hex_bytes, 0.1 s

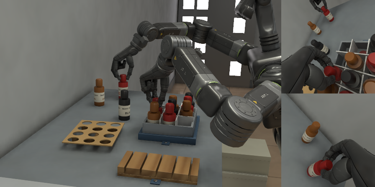R -70 342 1532, 0 100 0, -100 0 -5, 20, tips 15 27 124, 24 61 126, 6 62 126, -10 40 63, -21 40 57. L 59 337 1153, -2 100 1, 54 2 -84, 19, tips 15 -29 124, 24 -63 125, 6 -63 125, -10 -43 56, -22 -42 51. Base. Camera 1243, 1 26 97, 100 -2 0

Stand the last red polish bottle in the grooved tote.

8247E877C8057FE7F2F328008008007FC7EF7FE8027F17FA8008008007FD8027F18057FA7E5800800800EE27FF85C81A8077D380D8007CC813800800800800800800800800800
